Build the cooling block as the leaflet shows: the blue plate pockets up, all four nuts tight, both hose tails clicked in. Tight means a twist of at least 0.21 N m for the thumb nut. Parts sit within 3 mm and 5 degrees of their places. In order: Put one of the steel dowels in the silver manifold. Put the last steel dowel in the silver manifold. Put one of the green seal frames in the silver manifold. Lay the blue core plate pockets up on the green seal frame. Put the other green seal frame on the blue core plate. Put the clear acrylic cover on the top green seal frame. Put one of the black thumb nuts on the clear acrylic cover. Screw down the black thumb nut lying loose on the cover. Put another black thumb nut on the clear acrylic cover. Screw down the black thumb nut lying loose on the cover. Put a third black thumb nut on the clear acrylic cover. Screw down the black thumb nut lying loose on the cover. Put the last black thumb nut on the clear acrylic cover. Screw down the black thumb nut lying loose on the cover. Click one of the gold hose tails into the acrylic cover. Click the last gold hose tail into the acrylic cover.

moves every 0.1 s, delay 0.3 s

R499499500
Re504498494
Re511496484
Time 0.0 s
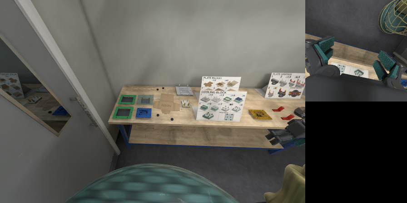C545 R667633310499600500400500503112e602475294

R500500499e515496478
Re516496477
Re515497477
Re515497478
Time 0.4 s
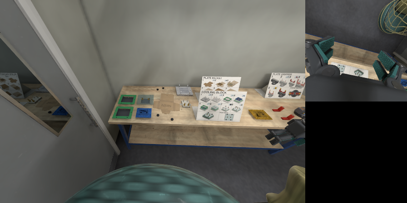C545 R667633310500600499400500503112e605474291

R498499502500501500460e512498481
R494499504500503500460e503498493
R487498509500506500460
R476496519500512500460
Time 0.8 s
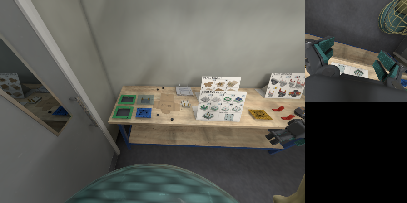C545 R667633310499600499400499503112e611473281

R466495527500517500460
R459495531500520500467
R457494533500522500500
R457494533500522500500
